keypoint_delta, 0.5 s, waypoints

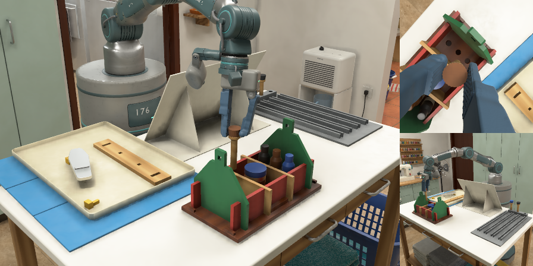R 65 440 989, -8 97 -21, -95 -1 31, 28. Base. Camera 1513, 0 41 91, 100 1 0

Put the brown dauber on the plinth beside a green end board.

R493568479476500507528500489 B500500500
